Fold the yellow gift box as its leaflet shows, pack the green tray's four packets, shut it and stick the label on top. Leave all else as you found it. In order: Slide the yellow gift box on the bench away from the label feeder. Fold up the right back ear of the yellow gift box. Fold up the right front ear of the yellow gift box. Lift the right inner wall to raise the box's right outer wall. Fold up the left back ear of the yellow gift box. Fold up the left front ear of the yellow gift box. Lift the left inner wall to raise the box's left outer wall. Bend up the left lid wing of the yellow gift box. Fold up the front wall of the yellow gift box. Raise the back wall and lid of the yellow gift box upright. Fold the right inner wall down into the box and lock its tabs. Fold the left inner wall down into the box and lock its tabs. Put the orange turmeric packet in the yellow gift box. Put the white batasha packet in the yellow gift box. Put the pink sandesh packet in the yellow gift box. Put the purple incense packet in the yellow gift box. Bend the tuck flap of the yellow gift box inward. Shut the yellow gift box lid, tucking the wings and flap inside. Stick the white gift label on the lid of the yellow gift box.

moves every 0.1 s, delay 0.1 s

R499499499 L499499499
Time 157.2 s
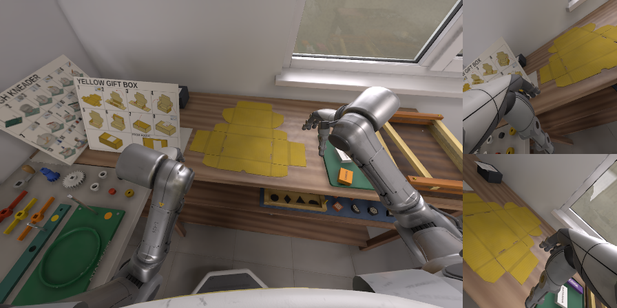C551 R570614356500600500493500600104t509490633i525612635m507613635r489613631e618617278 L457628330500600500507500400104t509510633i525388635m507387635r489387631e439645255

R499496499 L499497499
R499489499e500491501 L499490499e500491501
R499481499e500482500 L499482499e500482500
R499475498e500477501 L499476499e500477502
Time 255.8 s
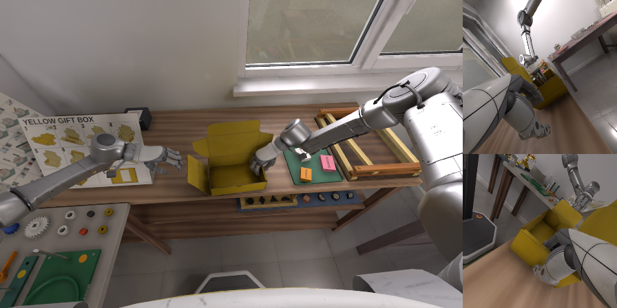C551 R534670360494600500404494473003t518544632i525564635m507562634r489561630e600558328 L442651350537593505408538487049t513482634i525417635m507416635r489416631e365596272

Rt492526487 L531501496501497497500
Rt492526488 L537501497501498497500
R501500499t492526488 L538499500501499497500
Rt492526488 L539497504
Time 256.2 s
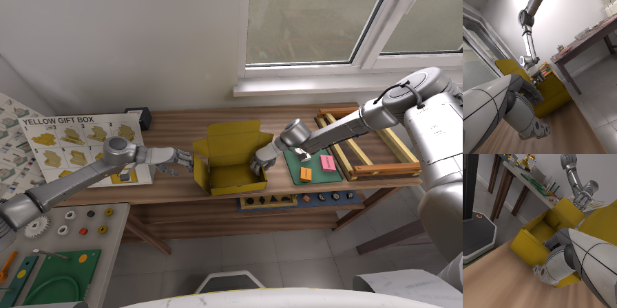C551 R534670360494600500404494473003t518544632i525564635m507562634r489561630e600558328 L455652349541591507410541485049t513482634i525417635m507416635r489416631e368599273

Rt492526488 L538496504
Rt492526488 L532497504500500501500
Rt492526488 L525499502500500502500
Rt492526487 L520501502500500502500
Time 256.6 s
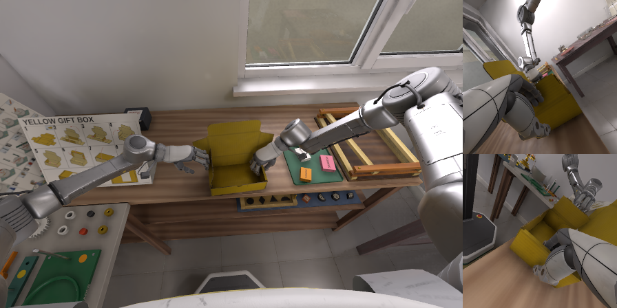C551 R534670360494600500404494473003t518544632i525564635m507562634r489561630e600558328 L470651351541591507410541485048t513482634i525417635m507418635r489416631e374602280

Rt492526487 L517502501m499498501
Rt492526487 L515506501501501501500i500496501
Rt492526487 L514510501502502501500m500497501
Rt492526487m500491495 L514513502503502501500i501494501
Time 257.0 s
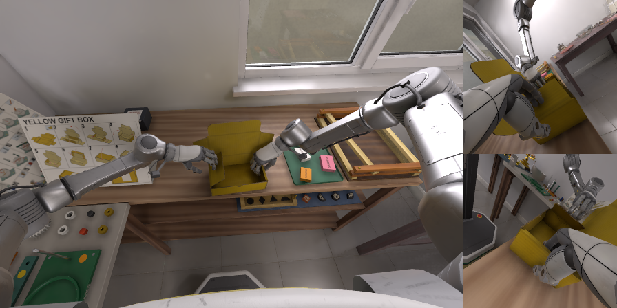C551 R534670360494600500404494473003t518543632i525564635m507562634r489560630e600558328 L477653352539592507409540486047t513482634i524420635m506418635r489416631e378602285

Rt492526488 L514515501i501495500
Rt492526488 L510516500501501504500i501496500
Rt492526488m499492496 L505514500500501506500t500499500i500501500m500499500
Rt492526488 L501512500499500507500i499503500
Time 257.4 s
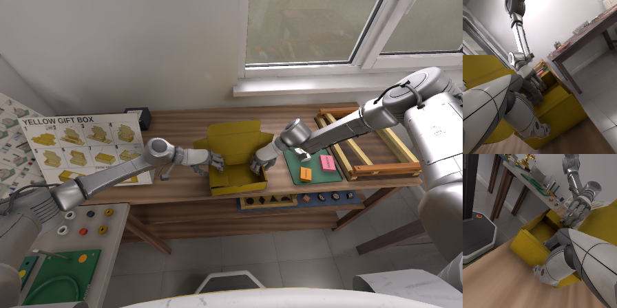C551 R534670360494600500404494473003t518543632i525564635m507562634r489560630e600558328 L481660353536593508408537489051t513482634i525414636m507415635r489416631e383605287

Rt492526488 L500512499498500508500t500498500i499502500r500501500
Rt492526488 L499512499498501509500t500496500i500502500m500501500r500504500
Rt492526488 L499512500498502510500t501492499i500504500m500502500
Rt492526488 L498510500499502510500t500493499m500503500r500503500
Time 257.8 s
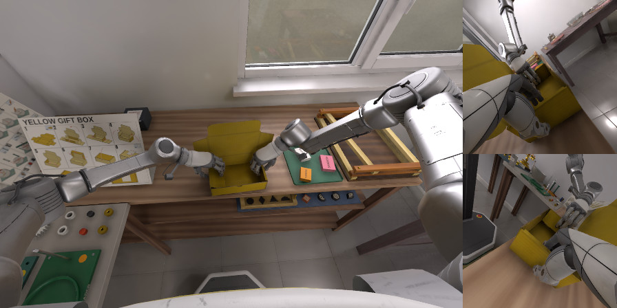C551 R534670360494600500404494473003t518543632i525564635m507562634r489560630e600558328 L481665353525597505404525489047t514479634i525416636m506415635r489419631e385601292

Rt492526488 L497508499499503510500t500494499i500505500m500503500r500503500
Rt492526488 L495507499499505510500t500496499i500505499m500503499r500504500
Rt492526488 L494506499498506510500t500497499i500505499m500503499
Rt492526488 L496503499499504507500t500497500i500505500m500503500r500503500
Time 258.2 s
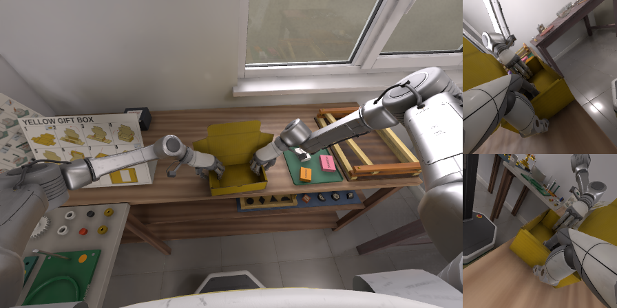C551 R534670360494600500404494473003t518543632i525564635m507562634r489560630e600558328 L479669353510599503401510494036t515471633i525420635m506419635r489423631e387596299

Rt492526488 Lt500496500i500505500
Rt492526488 Lt500495499i499506499m500503500
Rt492526488 Lt500494499i499508499m500504500
Rt492526488 Lt500494499i499509499r500501500
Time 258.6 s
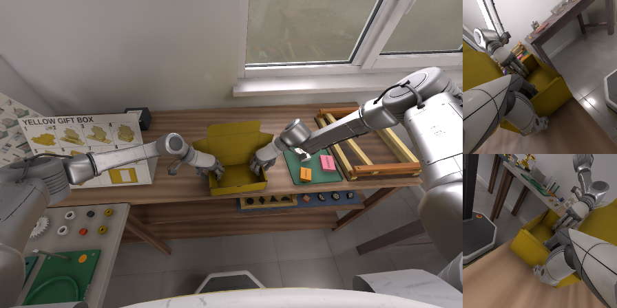C551 R533670360493600500404494473003t518543632i525564635m507562634r489560630e600558328 L478669353506600502400506497029t516467632i525421635m506422635r489425631e389593302

Rt492526488m499491495 Lt500494499i500509499m500504499r500501500
Rt492526488 Lt500494498i500510498m500505499r500501500
Rt492526488 Lt500493498i499511498m500505499r500502500
Rt492526488 L498500499500500498500t500492498i499512498m500505499
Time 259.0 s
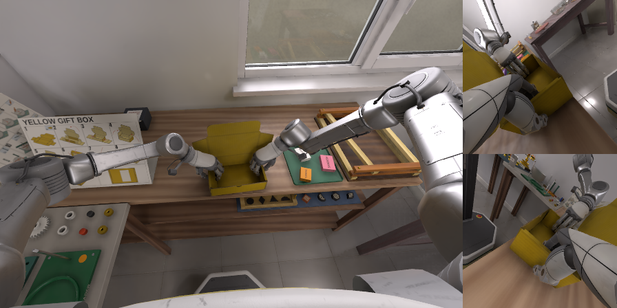C551 R533670360493600500404494473003t518544632i525564635m507562634r489560630e600558328 L478669353506600502400506497022t517462632i525423635m506424635r489426631e389593302

Rt492526488 L497500499501500496500t500491498m500505499r500502500
Rt492526488 L497500499501500496500t500489497i499512498m500505499r500502500
Rt492526488 L497500499501500496500t500488496i499514497m500507498
Rt492526488 Lt500487495i499516496m500508498r500503499
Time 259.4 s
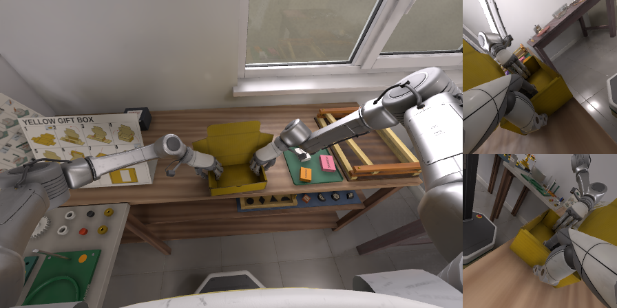C551 R533670360493600500404494473003t518544632i525564635m507562634r489561630e600558328 L478669353511599503401511497021t517462632i525424636m507425635r489427631e388595300

Rt492526488 L498500499500500499500t501486495r500503499
Rt492526488 L499500499500500501500t501485495i498517496
Rt492526488 L500500499500500503500t501484494i498517495m500508497
Rt492526488 L500500499499500505500t501483493i498517495
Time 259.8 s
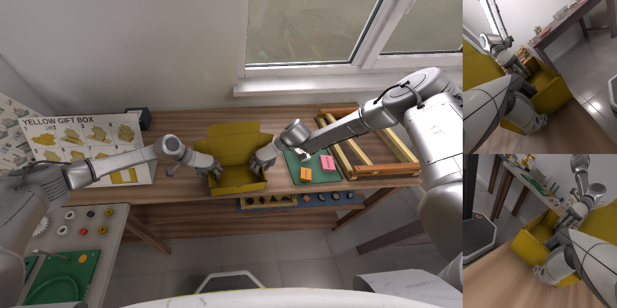C551 R533670360493600500404494473003t518544632i525564635m507562634r489561630e600558328 L478669353511599503401512497020t517461632i525425636m507426635r489428631e388596299

Rt492526488 L499500500499500505500t501481493i498517495
Rt492526488 L499500500t501480492i498517495r500502500
Rt492526488 Lt501479492i498517495m499507498r500502500
Rt492526488 Lt501478491i499518495m499507498r500502500
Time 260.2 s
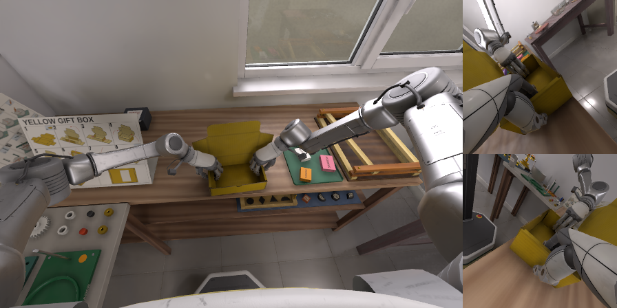C551 R533670360493600500404494473003t518544632i525564635m507562634r489561630e600558328 L478669353506600502400507497017t517460632i524427635m507428634r489430631e389593302

Rt492526488 Lt502477490m499507498r500503500
Rt492526488 L500500499t502476489i498518494m500507498
Rt492526488 Lt502476489i498518495m500507499r500503499
Rt492526488 Lt502475488i498517494r500503499
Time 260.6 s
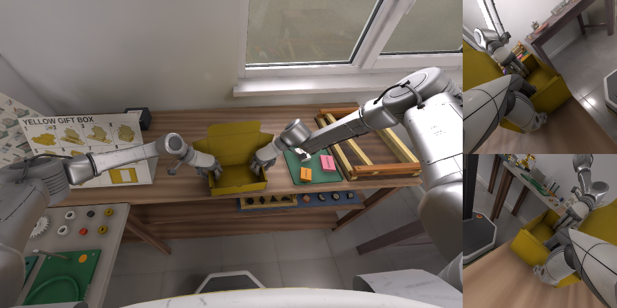C551 R534670360494600500404494473003t518543632i525564635m506562634r489560630e600558328 L478670353506600502400507497010t517458631i525431634m506432634r489433631e389593302

Rt492526488 Lt502474488i498517495m500506499r500503499
Rt492526488 Lt502474487i497516494m500505498
Rt492527488m500491496 Lt501475488m500506497
Rt492527488 Lt501475488i498517494m500507497r500501500
Rt492527488 L501498499501500497500t501475487
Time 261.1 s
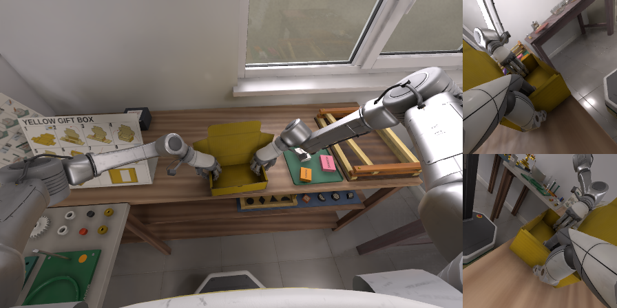C551 R534670360494600500404494473003t518543632i525564635m507562634r489560630e600558328 L478670353506600502400506497004t518455631i524434634m506435633r489436630e389593301

Rt492527488m499492496 L501498499501500494500t501474487
Rt492527487 L501499499501500495500t501474488r500501500
Rt492527487 Lt501474487
Rt492527487 L502499499500500501500t501475487m499507497r500502500
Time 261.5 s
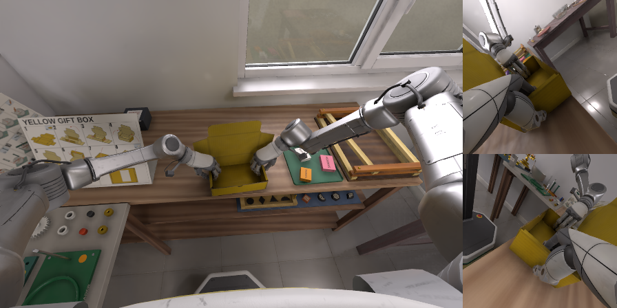C551 R534670360494600500404494473003t517543632i525564635m507562634r489560630e600558328 L478670353512599503401512497003t518455631i525435635m507436634r489436630e388596299

Rt492527487 L503499499499500504500t501475487
Rt492527487 L503499499499500505500t501475488
Rt492527487 Lt501475488r500503499
Rt492527487 Lt501475487
